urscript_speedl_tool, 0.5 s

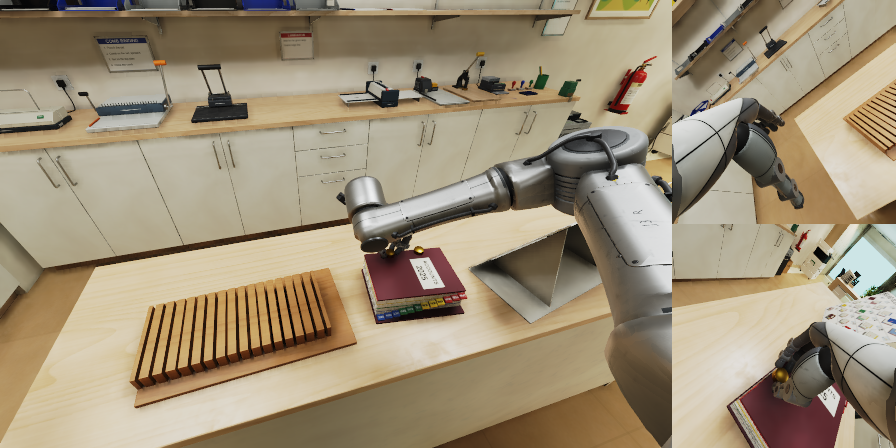R 141 506 533, 0 100 0, 84 0 54, 21, tips 16 32 133, 26 69 135, 7 70 135, -11 47 60. L -565 210 176, 0 100 0, 21 0 -98, 104, tips 9 10 133, 25 -112 135, 6 -113 135, -11 -113 131. Base. Head -12 38. Camera 587, 0 62 79, 100 0 0

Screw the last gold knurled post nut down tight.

speedl(in_tool([-0.001, -0.001, 0.003, 0.01, 0.00, -0.46]), a=5) # right
rq_move(163) # right
set_thumb([-0.003, -0.015, 0.002]) # right
set_index([-0.001, 0.012, 0.000]) # right
set_middle([0.000, 0.013, -0.001]) # right
set_ring([0.000, -0.004, 0.018]) # right
speedl(in_tool([0.000, 0.000, 0.000, 0.00, 0.00, 0.00]), a=5) # left
rq_move(0) # left
set_thumb([0.000, 0.000, 0.000]) # left
set_index([0.000, 0.000, 0.000]) # left
set_middle([0.000, 0.000, 0.000]) # left
set_ring([0.000, 0.000, 0.000]) # left
set_base([0.000, 0.000, 0.000])
set_head([0.00, 0.00])
